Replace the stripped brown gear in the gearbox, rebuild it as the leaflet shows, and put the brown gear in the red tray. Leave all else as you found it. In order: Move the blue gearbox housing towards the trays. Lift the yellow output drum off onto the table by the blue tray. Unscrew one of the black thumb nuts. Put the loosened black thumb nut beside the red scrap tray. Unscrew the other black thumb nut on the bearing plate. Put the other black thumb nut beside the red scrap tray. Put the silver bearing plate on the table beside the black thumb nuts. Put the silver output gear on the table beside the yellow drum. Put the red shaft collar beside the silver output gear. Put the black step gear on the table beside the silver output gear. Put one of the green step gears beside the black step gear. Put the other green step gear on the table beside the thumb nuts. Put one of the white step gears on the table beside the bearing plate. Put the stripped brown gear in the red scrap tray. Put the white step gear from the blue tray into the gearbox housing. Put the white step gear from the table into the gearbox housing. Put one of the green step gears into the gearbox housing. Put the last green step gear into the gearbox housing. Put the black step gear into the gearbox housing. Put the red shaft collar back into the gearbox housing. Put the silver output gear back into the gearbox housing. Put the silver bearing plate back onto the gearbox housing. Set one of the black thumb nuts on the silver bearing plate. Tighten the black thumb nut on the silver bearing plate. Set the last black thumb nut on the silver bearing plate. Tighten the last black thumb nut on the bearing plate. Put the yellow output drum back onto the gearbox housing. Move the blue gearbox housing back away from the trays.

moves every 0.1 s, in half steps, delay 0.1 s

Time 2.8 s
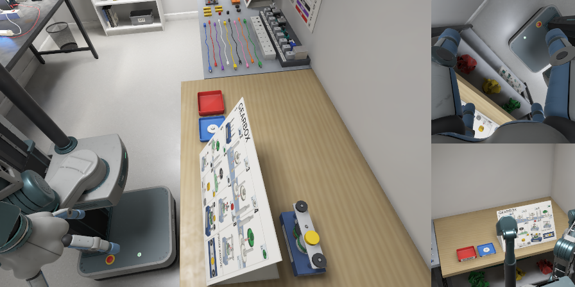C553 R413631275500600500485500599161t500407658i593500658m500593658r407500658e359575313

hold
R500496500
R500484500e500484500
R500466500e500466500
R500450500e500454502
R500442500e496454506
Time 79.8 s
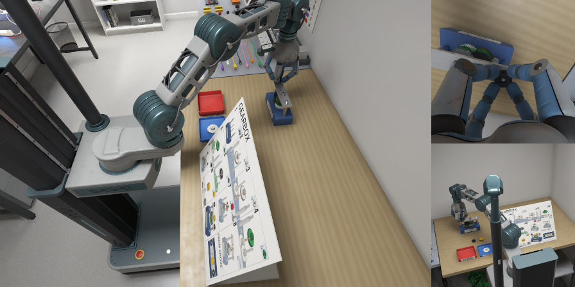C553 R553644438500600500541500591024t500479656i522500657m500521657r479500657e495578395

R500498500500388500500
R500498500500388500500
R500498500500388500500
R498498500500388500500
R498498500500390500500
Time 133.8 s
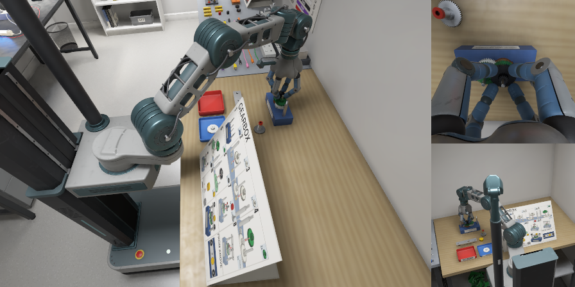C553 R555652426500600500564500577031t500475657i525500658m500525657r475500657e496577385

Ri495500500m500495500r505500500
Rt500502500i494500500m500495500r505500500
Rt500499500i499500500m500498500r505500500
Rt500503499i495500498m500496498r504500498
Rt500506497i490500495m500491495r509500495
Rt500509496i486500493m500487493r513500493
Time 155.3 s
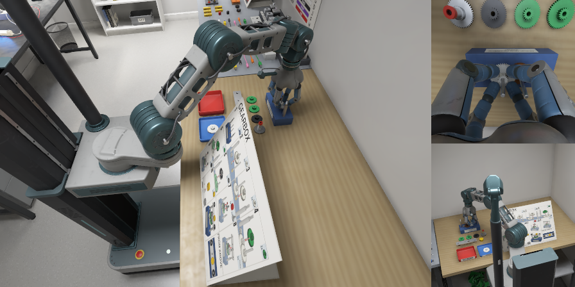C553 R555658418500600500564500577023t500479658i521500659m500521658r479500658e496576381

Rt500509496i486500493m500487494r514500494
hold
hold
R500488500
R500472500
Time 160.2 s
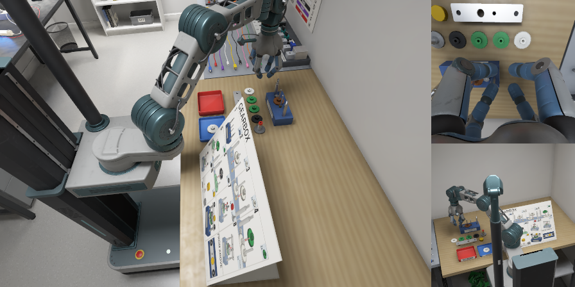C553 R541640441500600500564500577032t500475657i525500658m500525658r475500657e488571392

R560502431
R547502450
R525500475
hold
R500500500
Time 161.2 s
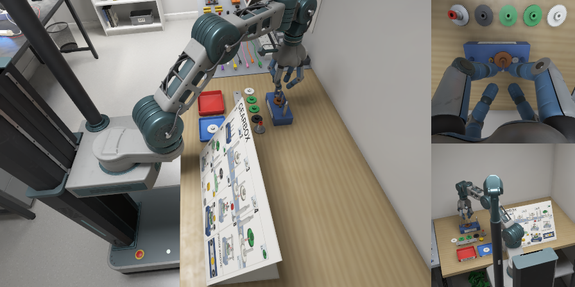C553 R555641426500600500564500577032t500475657i525500658m500525658r475500657e495574386

R500560500
R500562500
R500558500e507520495
R500542500
R500526500
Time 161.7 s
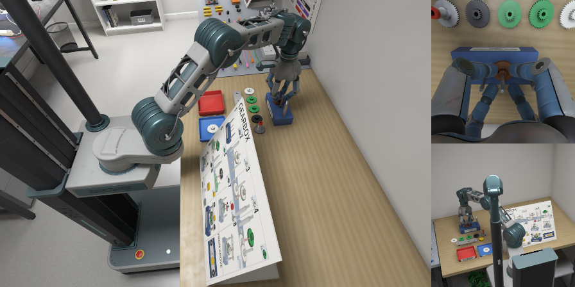C553 R555657426500600500564500577032t500475657i525500658m500525658r475500657e496578386

R500512500
hold
hold
Rt500505500i494500500m500495500r505500500
hold
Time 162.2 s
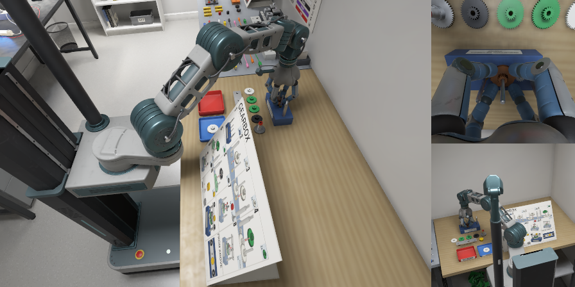C553 R555660426500600500564500577031t500475657i525500658m500525658r475500657e497579386

Rt500505500i494500500m500494500r505500500
Rt500505500i493500499m500494500r505500500
Rt500500499i498500500m500494500r501500500
R500504500t500503498i494500497m500495497r505500498
Rt500506497i490500495m500491495r509500496
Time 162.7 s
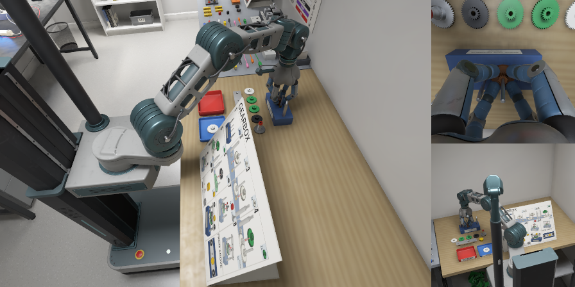C553 R555659426500600500564500577023t500479658i521500659m500520659r479500658e497579385

Rt500510496i486500493m500487493r513500494
Rm500487493r513500493
hold
hold
R500492500r513500494
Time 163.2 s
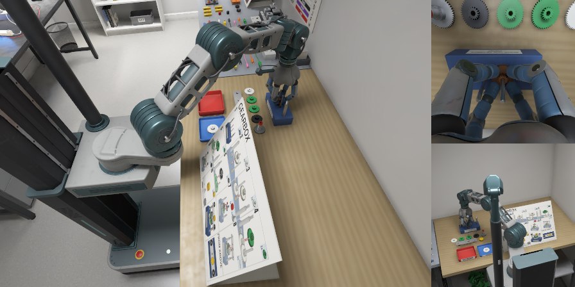C553 R555660426500600500564500577023t500479658i521500658m500520658r479500658e497579385

R500480500
R500464500
R500456500
R500452500
R500450500
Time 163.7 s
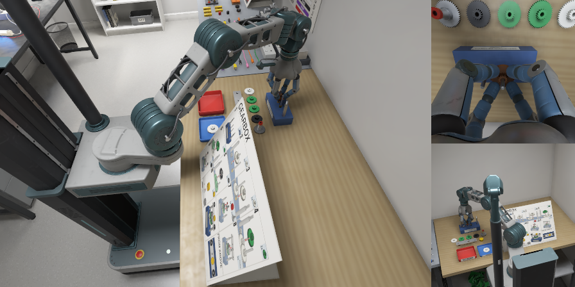C553 R555653426500600500564500577023t500479658i521500658m500520658r479500658e496577385

R500454500
R500462500
R500478500
hold
hold
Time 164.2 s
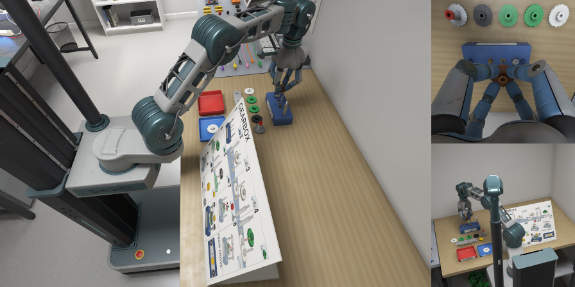C553 R555643426500600500564500577023t500479658i521500658m500520658r479500658e495574385

hold
R478500503
R453500508
R427496513
R409498517
R399506518
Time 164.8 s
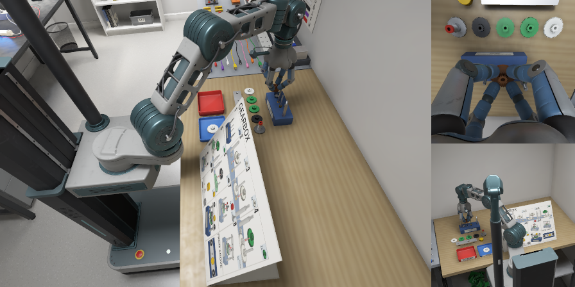C553 R546643427500600500564500577023t500479658i521500658m500520658r479500658e489569383

R397514518
R399520518
R399522516
R399524516
R399524518e463490490
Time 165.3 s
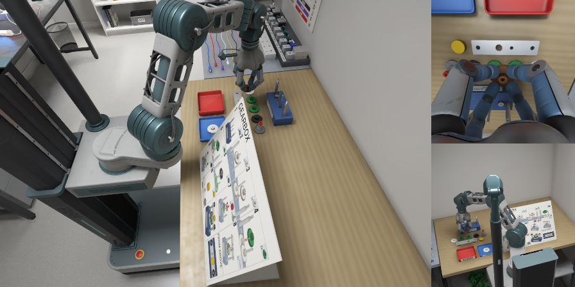C553 R519647432501600500564500577023t500479658i521500658m500520658r479500658e475560379

R401524518
R403524515
R411522516
R425520515
R453524508
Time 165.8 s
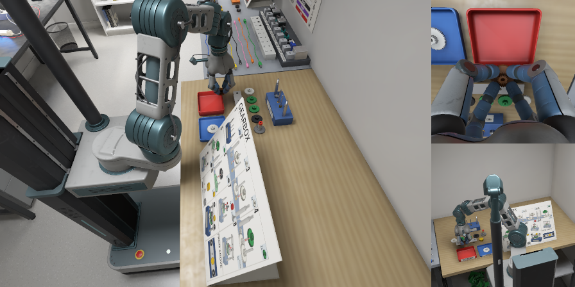C553 R496653436501600500564500577023t500479658i521500658m500520658r479500658e465558378

R476530503
R492522501
hold
hold
hold
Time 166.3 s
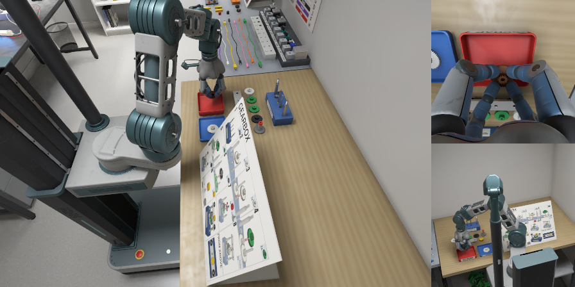C553 R487659438500600500564500577023t500479658i521500658m500520658r479500658e463558380

R498516498
R493534495
R493544495
R498544496
R500534498
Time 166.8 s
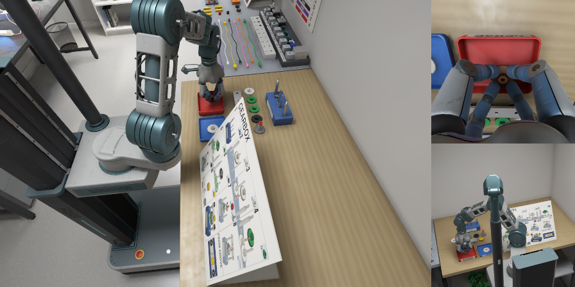C553 R486664437500600500564500577023t500479658i521500658m500520658r479500658e464559382

R500520498t500509496
R500508498t500506497i490500495m500491496r509500496
Rt500501499i498500498m500499498r502500498
Rt500497500i504500499m500504500r497500500
Rt500496500i505500500m500505500r496500500
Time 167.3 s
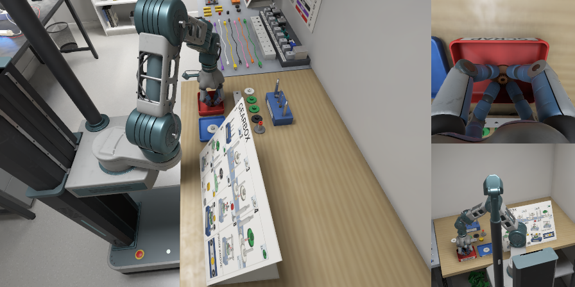C553 R486669437500600500564500577023t500479658i521500658m500521658r479500658e465560384

Rt500496500i505500500r496500500
Rt500498500i502500500
Rr499500500
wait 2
R500486500
R500472498
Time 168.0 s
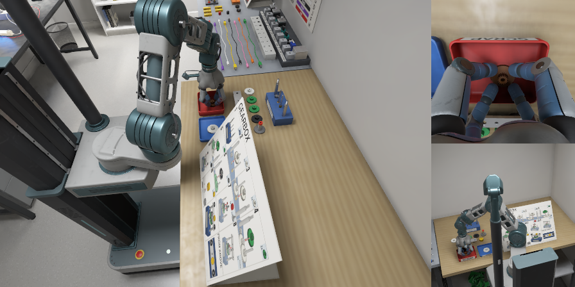C553 R486669437500600500564500577032t500475657i525500657m500525658r475500657e465560384

R501466488
R503470471
R503480443
R504488417
R508492396
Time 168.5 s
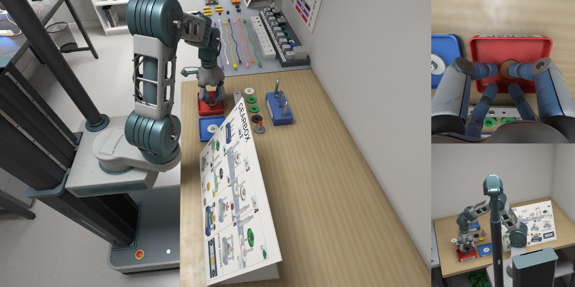C553 R486663431500600500564500577032t500475657i525500657m500525658r475500657e463557376

R509494390
R508494398
R506498415
R504512445
R503524471
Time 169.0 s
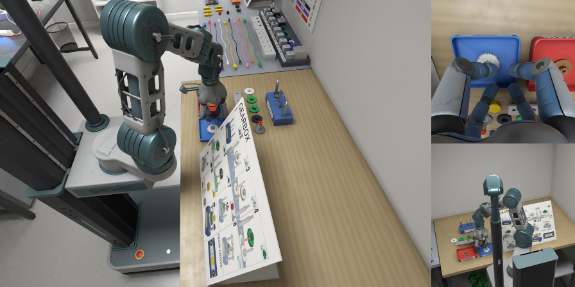C553 R488661405500600501564499577032t500475657i525500657m500525658r475500657e458552356

R501518490
hold
hold
R500500500
R500502498
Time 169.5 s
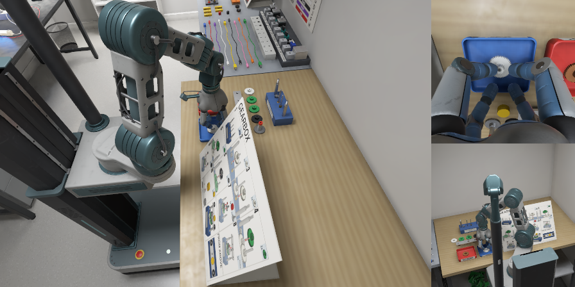C553 R488664401500600500564500577032t500475657i525500657m500525658r475500657e458552355

R493504493
R486506487
R491516489
R497526494
R500526500
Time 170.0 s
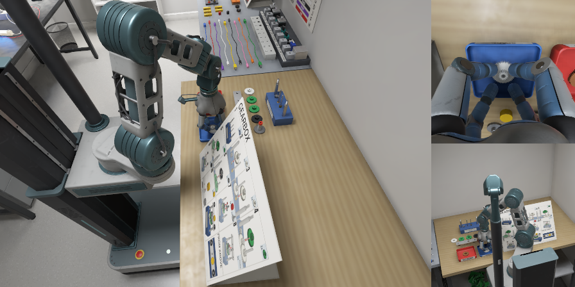C553 R486667399500600500564500577032t500475657i525500657m500525658r475500657e458552354

R500518502
hold
R500502498
Rt500505500i495500500m500495500r505500500
hold
Rt500505500m500494500
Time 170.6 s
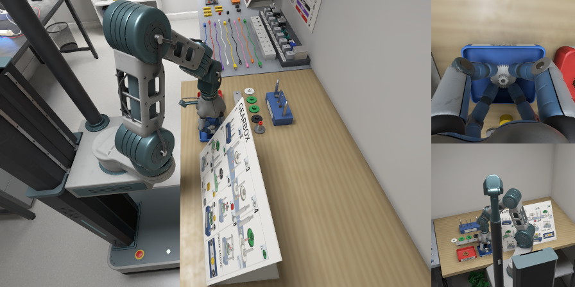C553 R486670399500600500564500577031t500475658i525500657m500525658r475500657e459553357

Rt500506500i494500500m500493500r506500500
Rt500505500i495500500m500494500r505500500
Rt500502499i498500499m500497499r502500499
Rt500505497i493500496m500493496r507500496
Rt500508495i489500494m500488493r511500494
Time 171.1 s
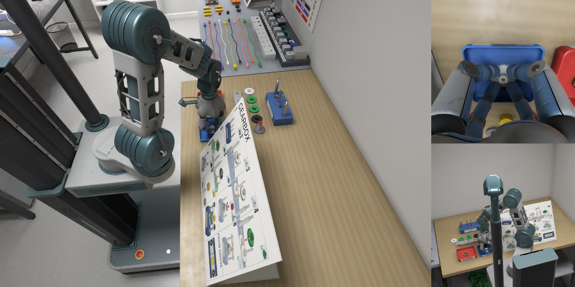C553 R486669399500600500564500577023t500479659i521500659m500521659r479500659e459553356

Rt500509495i487500493m500486493r513500493
Rr513500494
Ri487500494
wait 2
R500496500
R500486500
R500480500
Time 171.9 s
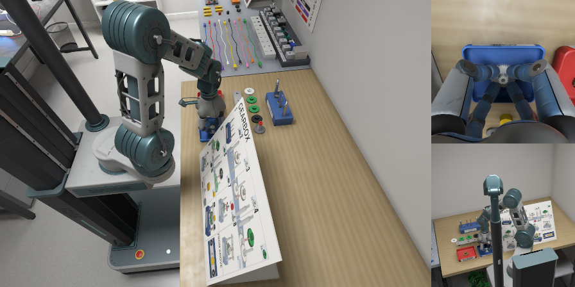C553 R486669399500600500564500577023t500479657i521500658m500521658r479500658e459553356

R502476500
R510472503
R523464511
R547462521
R572462530
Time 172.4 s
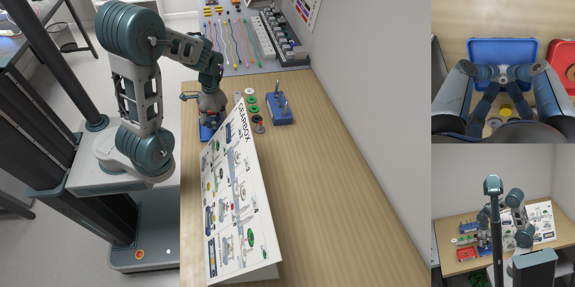C553 R489662400500600500564500577023t500479657i521500658m500521658r479500658e457552353

R587462534
R593458537
R593458537e544522535
R595458537
R595458537
